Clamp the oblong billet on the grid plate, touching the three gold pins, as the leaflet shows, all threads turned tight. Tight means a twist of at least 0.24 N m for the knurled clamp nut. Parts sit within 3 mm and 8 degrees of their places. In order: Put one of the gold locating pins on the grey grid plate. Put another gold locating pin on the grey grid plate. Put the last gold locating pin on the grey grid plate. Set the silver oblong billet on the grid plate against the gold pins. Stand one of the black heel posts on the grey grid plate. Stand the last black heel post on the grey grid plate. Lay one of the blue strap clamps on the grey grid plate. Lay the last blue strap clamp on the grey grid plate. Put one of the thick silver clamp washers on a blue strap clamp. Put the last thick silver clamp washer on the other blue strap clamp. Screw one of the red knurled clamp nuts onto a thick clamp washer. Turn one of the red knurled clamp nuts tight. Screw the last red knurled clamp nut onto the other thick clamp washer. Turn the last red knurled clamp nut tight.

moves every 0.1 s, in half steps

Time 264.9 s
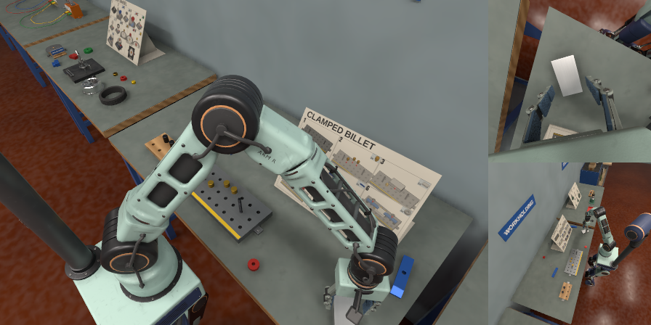C547 R553701318500600501401500515076e494570340

R501518494
hold
hold
hold
R499502498
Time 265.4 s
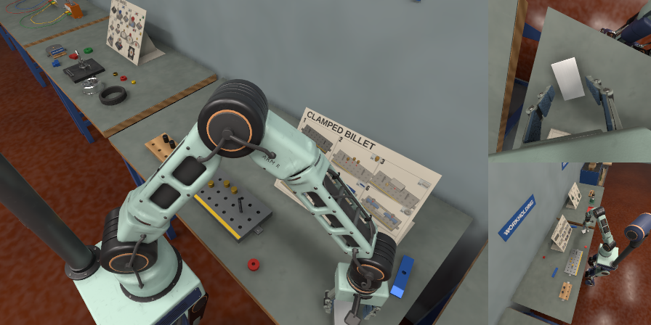C547 R553703318501600500401501517076e495571340

R498504494500498500500
R499506491500494503500
R499508491
R498510494500498500500
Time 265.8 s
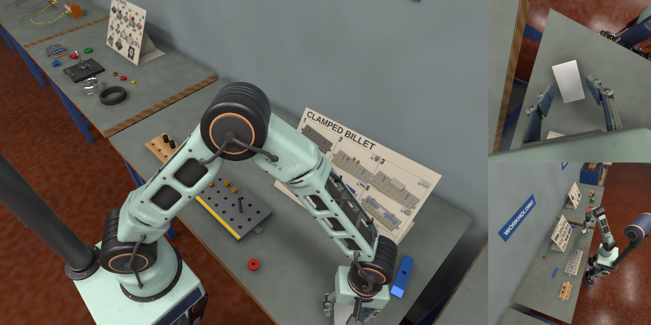C547 R553704316500600500401500514076e496572339

R499510498
R498510501
R500512500
R500510500
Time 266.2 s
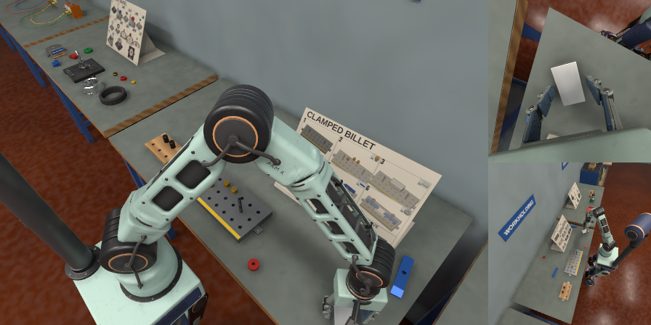C547 R552707316500600500401500514076e497573339

hold
hold
R500500500500500500460
R500500500500500500460
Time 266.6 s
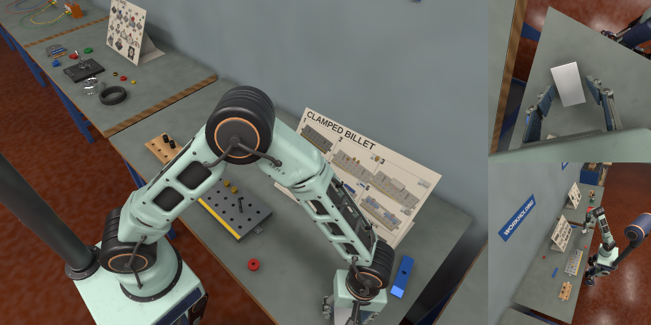C547 R552708316500600500401500514073e498573339

R500500500500500500460
R500500500500500500460
R500500500500500500490
R500500500500500500490
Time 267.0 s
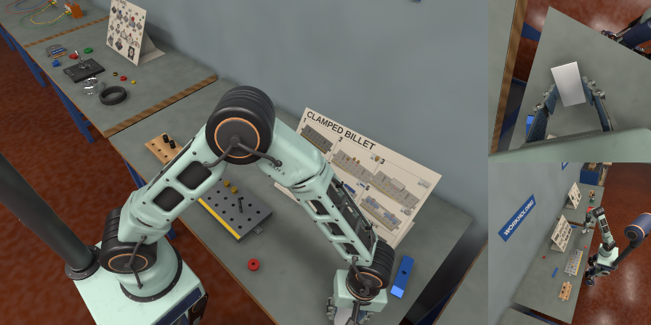C547 R552708316500600500401500514056e498573339

R500500500500500500490
hold
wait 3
R497486502
R491470509500498500500
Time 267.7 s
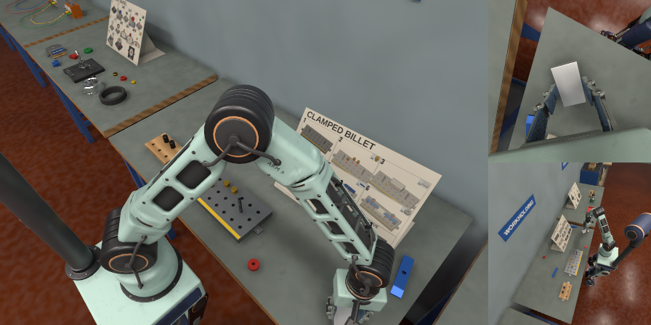C547 R552706316500600500401500513055e497573339

R480458527500496500500
R462454547500492500500
R447456563500486500500
R439460573500482500500
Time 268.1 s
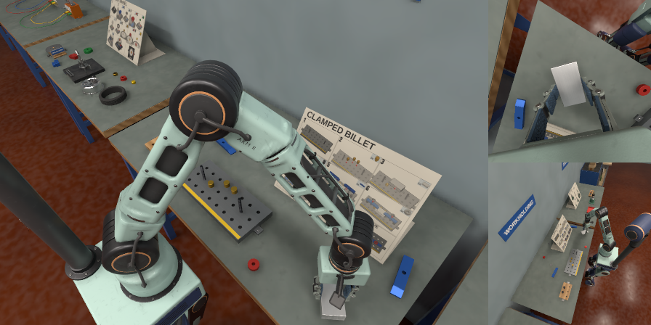C547 R543697327501600500400501505055e486564342

R435466578501482502500
R434470579501482502500
R433472578501482502500
R434472577501482502500
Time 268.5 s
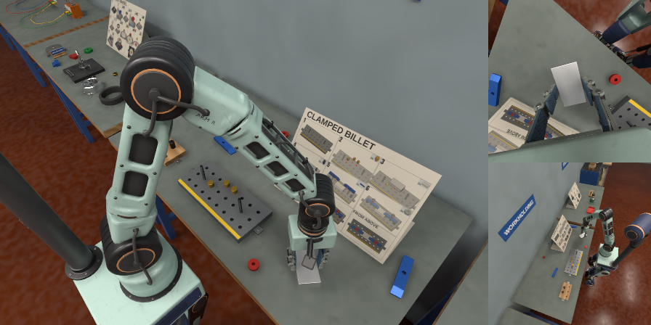C547 R528691344501600500400501492055e471557345

R435472578501482502500
R434470579501480502500
R435470578500480500500
R435472578500482500500
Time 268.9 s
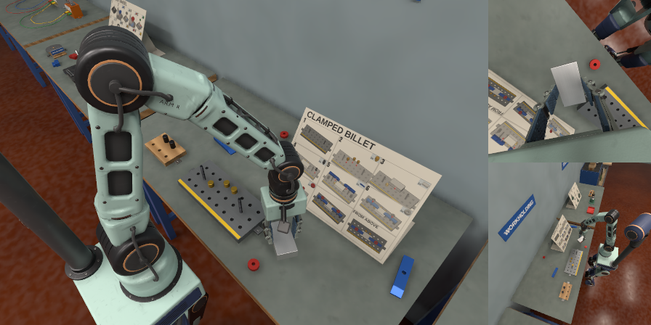C547 R514685361501600500403501477055e457552344

R434472579501482502500
R432472580501482502500
R433472578501482502500
R434472577501482502500
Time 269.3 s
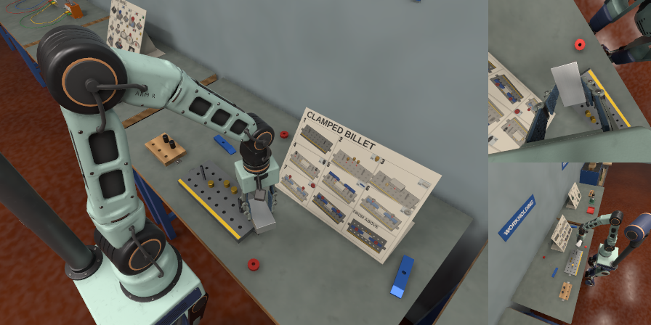C547 R499680379501600500407501464055e448550341

R435470578501480502500
R435472578501480502500
R433474582501482502500
R433478582501482502500
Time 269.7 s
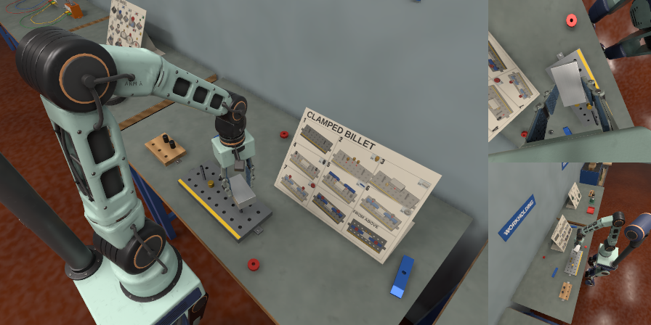C547 R485674396501600499413500451055e443549341

R435492581501482502500
R437510577501482502500
R443540568501480502500
R455566554503480500500e512518572
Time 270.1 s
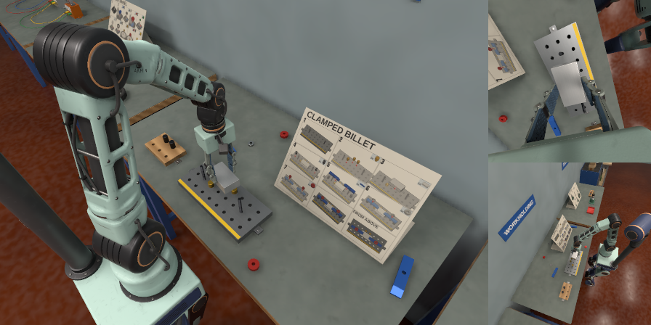C547 R472680411501600499421500439055e445551350

R472578533501484502500
R484574516501486502500
R496556505503490500500
R501540502502494499500
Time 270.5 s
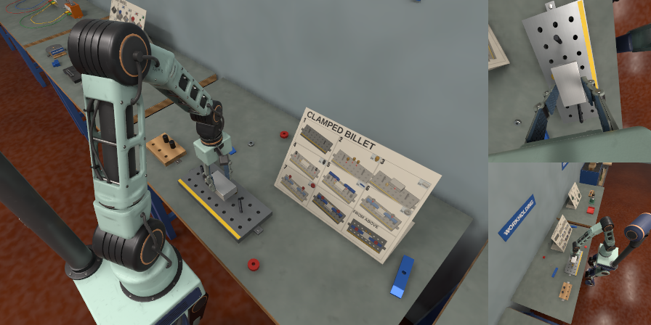C547 R469694415500600500427500432055e448555363

R500520500
hold
hold
hold
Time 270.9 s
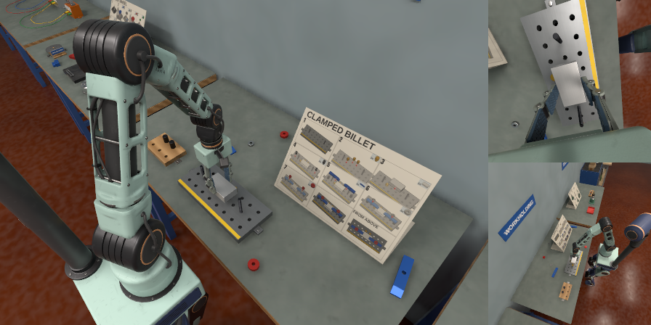C547 R468696415500600500427500432055e449556366

hold
R499500496
R499502491
R499504491500500503500
R499506496
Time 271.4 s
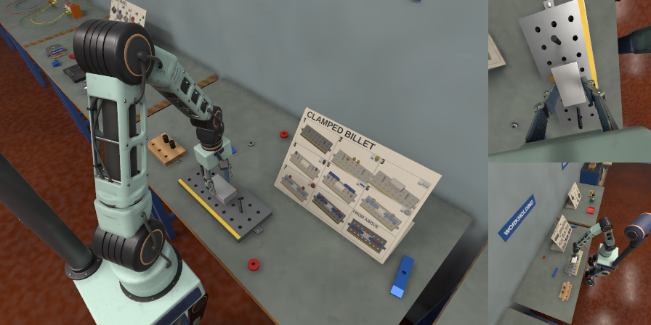C547 R468697414500600500427500432055e449556366

R502508499
R500508500
R500508500
R499508498
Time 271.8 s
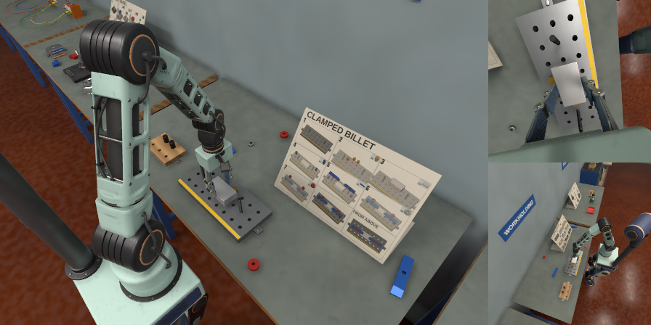C547 R468699414499600500427499432055e450557368

R500508500
R500508500
R501506502
R501502504
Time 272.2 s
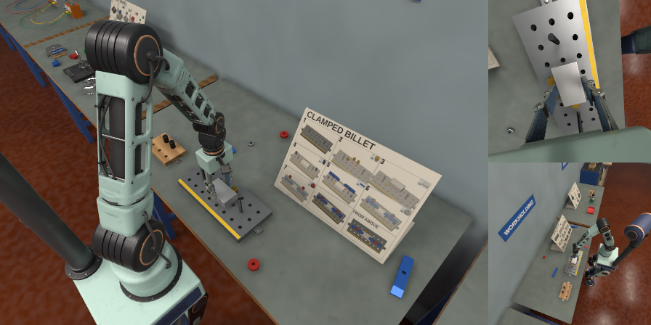C547 R468702414499600500427499432055e451558369

R500500507
R499500506
R500498503
hold
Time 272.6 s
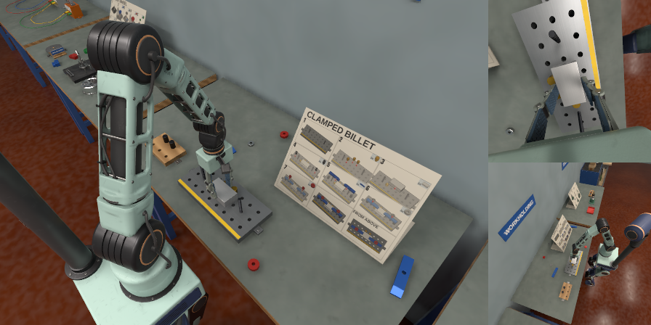C547 R468702415499600500427499432055e451559370

hold
R500500503502500499515
hold
hold
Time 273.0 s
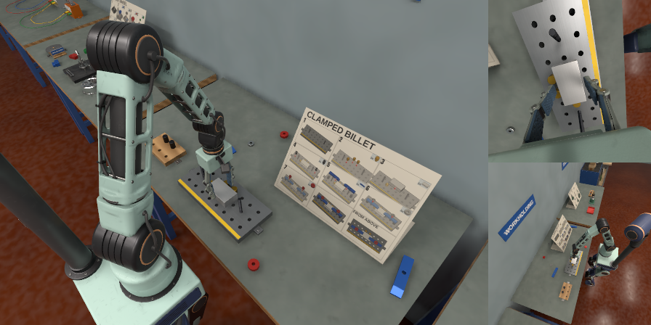C547 R468702415500600500427500432071e451559371

hold
hold
hold
R500484500
R500466500500500500468
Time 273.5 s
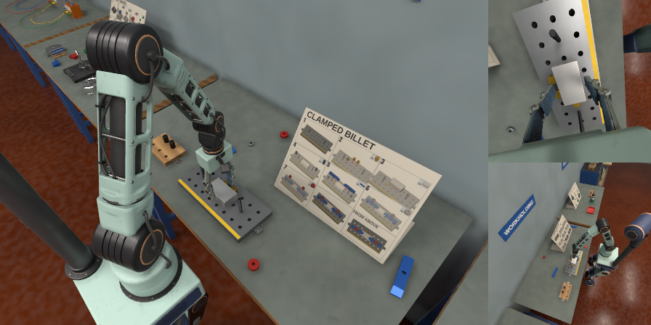C547 R468701415500600500427500432070e451558369

R496446505
R488432514
R472430533
R456440551
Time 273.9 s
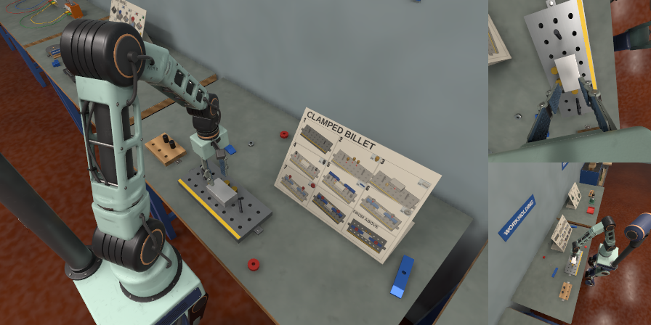C547 R465687418500600501427500432038e446554361

R443460568
R436482575
R434500577
R431508579
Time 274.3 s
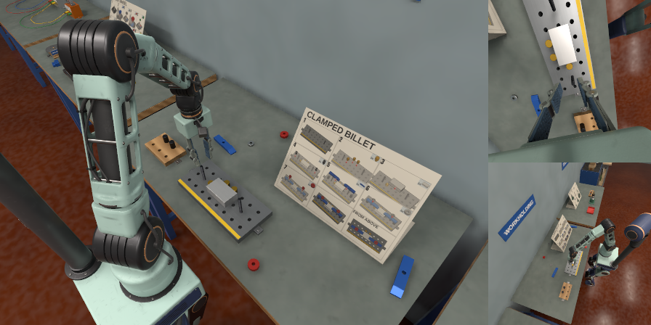C547 R452682434500600500427500432038e443556367

R431512576
R433512578
R433512578
R434514577
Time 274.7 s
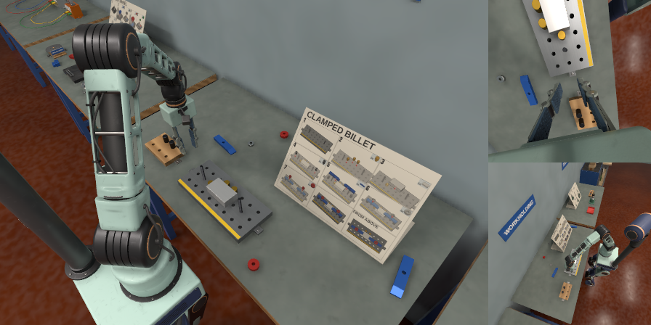C547 R437685451500600499427500432038e439563380

R433514575e469540557
R434514577e466544556
R433514578e468550555
R434514577e470554554
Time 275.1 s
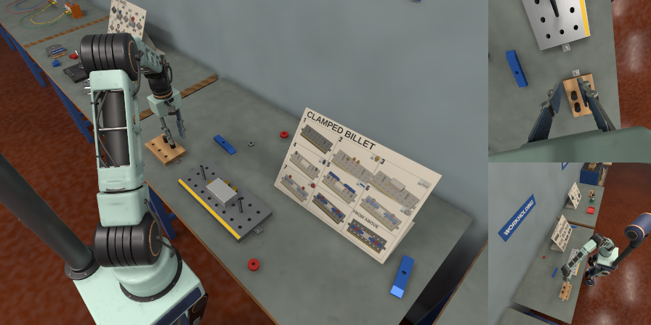C547 R423688468500600499427500432038e433573393

R436518575e467560553
R436522573
R443528565
R456532551
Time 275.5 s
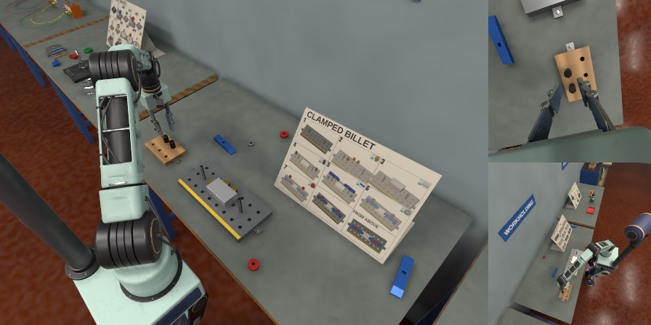C547 R409692483500600499427500432038e425588405

R472534533
R486532518
R495518506
R498506501
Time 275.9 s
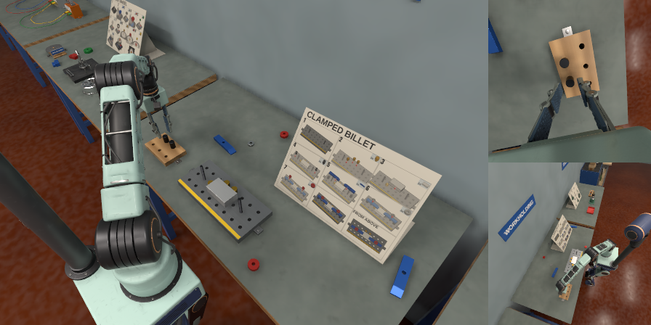C547 R405698488500600500427500432038e423595409

hold
hold
hold
R502504499
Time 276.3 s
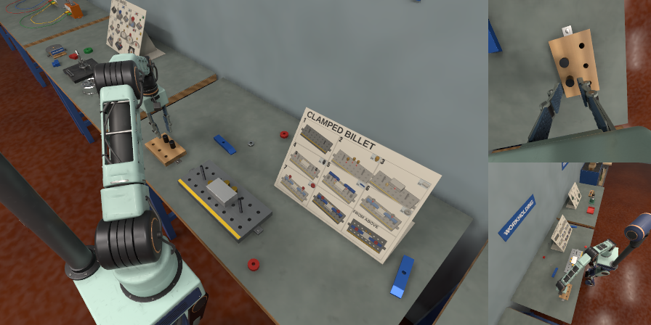C547 R405698488500600500427500432038e423595409

R500510497500498500500
R499512498
R500512500
R500512500
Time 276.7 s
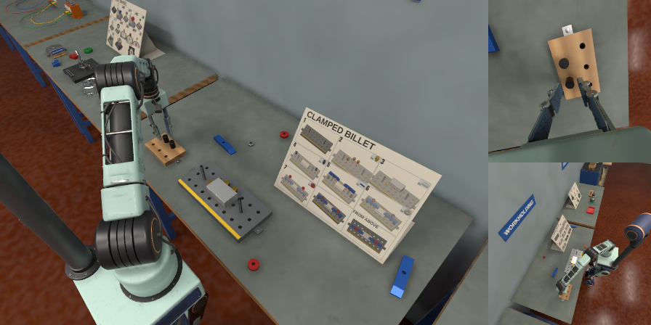C547 R405701488500600500428500431038e423596409

R500512500
R500512500
R500510500
R500512500
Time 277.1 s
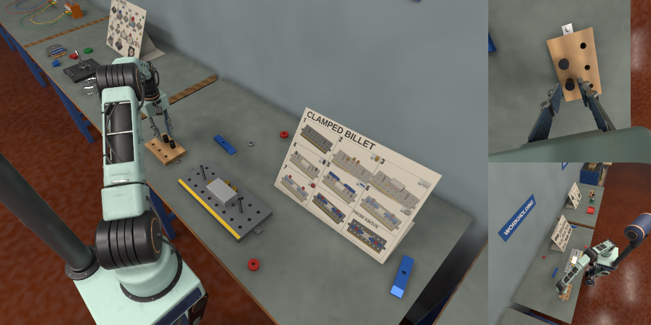C547 R405703488500600500428500431038e423597410

R500510500
hold
hold
R500498500500500500462
